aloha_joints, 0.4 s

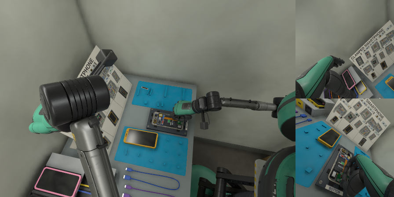R joints -21 36 3 135 23 -69 21, 366 -256 885, 1 1 -100, 100 7 1, 0, tips 18 37 106, 20 52 108, 7 44 65, -10 41 58, -22 40 52. L joints 90 9 -46 70 39 -103 39, 603 40 1254, 0 0 -100, -100 0 0, 96, tips 15 12 123, 21 -106 124, 4 -106 125, -13 -107 122, -28 -104 102. Torso joints 322. Base. Camera 377 127 1617, 20 -51 -84, -94 -35 -1
[1.571, 0.150, -0.795, 1.220, 0.684, -1.796, 0.678, 1.00, 0.015, 0.012, 0.123, 0.021, -0.106, 0.124, 0.004, -0.106, 0.125, -0.013, -0.107, 0.122, -0.028, -0.104, 0.102, -0.359, 0.632, 0.046, 2.354, 0.398, -1.209, 0.360, 0.00, 0.018, 0.037, 0.106, 0.020, 0.052, 0.108, 0.007, 0.044, 0.065, -0.010, 0.041, 0.058, -0.022, 0.040, 0.052, 0.322, 0.000, 0.000, 0.000]

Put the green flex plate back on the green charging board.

[1.571, 0.150, -0.796, 1.220, 0.684, -1.796, 0.678, 1.00, 0.015, 0.012, 0.123, 0.021, -0.106, 0.124, 0.004, -0.106, 0.125, -0.013, -0.107, 0.122, -0.028, -0.104, 0.102, -0.369, 0.631, 0.039, 2.357, 0.398, -1.205, 0.357, 0.00, 0.018, 0.041, 0.104, 0.020, 0.049, 0.106, 0.007, 0.045, 0.064, -0.011, 0.042, 0.058, -0.021, 0.041, 0.052, 0.322, 0.000, 0.000, 0.000]
